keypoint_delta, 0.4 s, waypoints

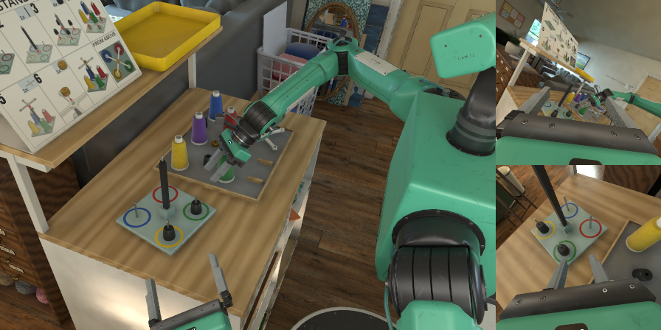R -51 758 869, -60 76 -25, -38 0 93, 43. L -75 616 426, -31 -20 93, 90 -36 23, 110. Base. Camera 865, 4 64 77, 100 -7 0

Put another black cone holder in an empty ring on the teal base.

R467483603519496479499496468 L500500500 B500500500
